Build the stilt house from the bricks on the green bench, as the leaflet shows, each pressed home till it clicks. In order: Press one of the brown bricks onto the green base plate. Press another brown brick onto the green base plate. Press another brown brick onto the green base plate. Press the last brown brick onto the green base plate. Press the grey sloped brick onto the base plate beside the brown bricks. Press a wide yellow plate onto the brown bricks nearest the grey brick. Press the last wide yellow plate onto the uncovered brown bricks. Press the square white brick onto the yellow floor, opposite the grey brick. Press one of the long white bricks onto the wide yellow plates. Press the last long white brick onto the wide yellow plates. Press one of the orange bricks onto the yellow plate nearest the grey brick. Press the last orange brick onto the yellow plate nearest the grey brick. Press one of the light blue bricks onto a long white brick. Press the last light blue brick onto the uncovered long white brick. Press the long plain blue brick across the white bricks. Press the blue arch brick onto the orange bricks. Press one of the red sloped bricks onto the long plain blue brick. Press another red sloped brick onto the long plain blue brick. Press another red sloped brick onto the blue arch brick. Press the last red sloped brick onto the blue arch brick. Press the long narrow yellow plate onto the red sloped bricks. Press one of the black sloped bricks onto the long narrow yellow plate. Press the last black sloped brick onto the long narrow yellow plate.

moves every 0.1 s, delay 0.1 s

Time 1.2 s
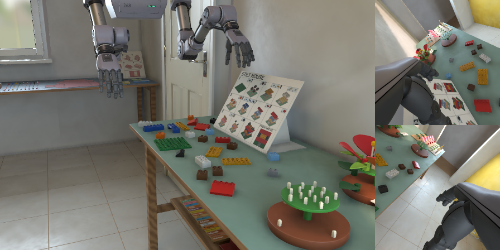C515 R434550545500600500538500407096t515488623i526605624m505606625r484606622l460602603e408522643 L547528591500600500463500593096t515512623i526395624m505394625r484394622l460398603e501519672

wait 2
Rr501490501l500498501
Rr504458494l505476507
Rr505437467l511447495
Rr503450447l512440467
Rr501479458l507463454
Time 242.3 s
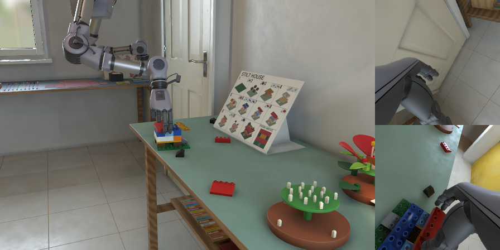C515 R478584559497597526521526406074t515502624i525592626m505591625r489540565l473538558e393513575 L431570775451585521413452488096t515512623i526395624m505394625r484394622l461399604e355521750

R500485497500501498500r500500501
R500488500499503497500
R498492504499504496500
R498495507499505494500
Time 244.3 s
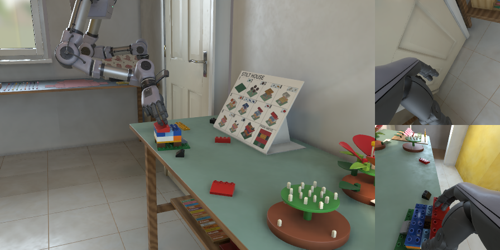C515 R477581571540592505495507400072t515502624i524589626m505589623r489540566l473538559e378521597 L431570775451585520413452488096t515512623i526395624m505394625r484394622l461399604e355521750

R496520506
R497519505i500503499m500501504
R497519505i500504499m500502505
hold
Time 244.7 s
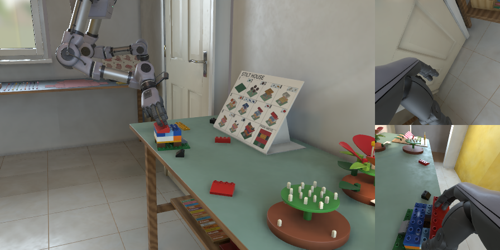C515 R476582571540592501494504400072t515502624i524588625m505590622r489540566l473538559e378522599 L431570774451585520413452488096t515512623i526395624m505394625r484394622l461399604e355521750

R499514504m500502506
R500507503i500505500
R502499501m500501506
R503492500i500504500m500501505
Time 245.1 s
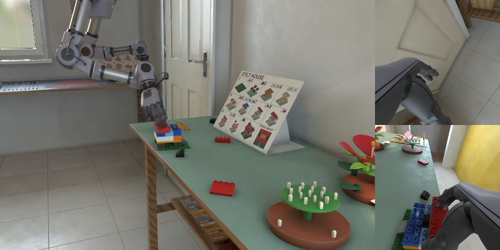C515 R476582572539592502494505400074t515502624i525591625m505591625r489540566l473538559e378521598 L431570775451585520413452488096t515512623i526395624m505394625r484394622l461399604e355521750

R503491500i500500501
R502494499i500498500m500500499
Ri500497500m500499497
Rm500499497
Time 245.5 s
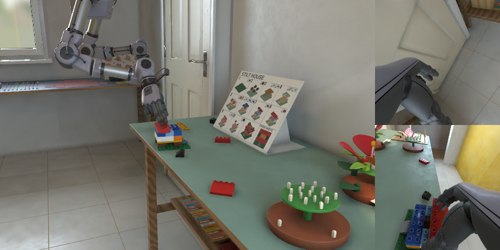C515 R477579571539592506494509401075t515502624i525592625m505592628r489540566l473538559e378520595 L431570775451585521413452488096t515512623i526395624m505394625r484394622l461399604e355521750

hold
R501497500500499500500
R503493500500498500500
R510493500500495501500t500499500i500501500m500501499
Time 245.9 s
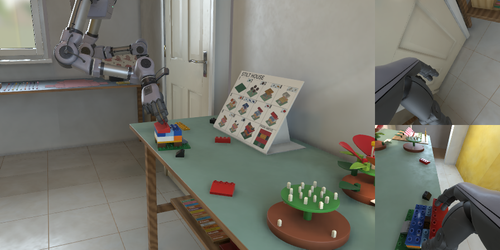C515 R477578571539592507496509401074t515502624i525591625m505591626r489540566l473538559e378520594 L431570775451585521413452488096t515512623i526395624m505394625r484394622l461399604e355521750

R517497499499492502500
R523501499499488503500m500501500
R526503499499484504500
R525504499498482505500
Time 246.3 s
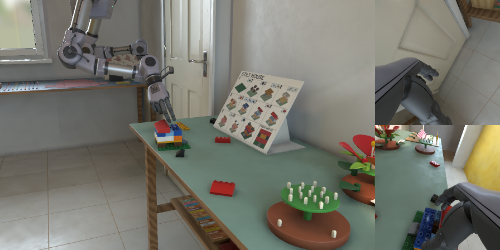C515 R486578571533593512512509401076t515501624i525592625m505592625r489540566l473538559e385521591 L431570775451585521413452488096t515512623i526395624m505394625r484394622l461399604e355521750

R524505499497482505500
R523505500497481504500
R522505500498481504500
R521505499497482504500
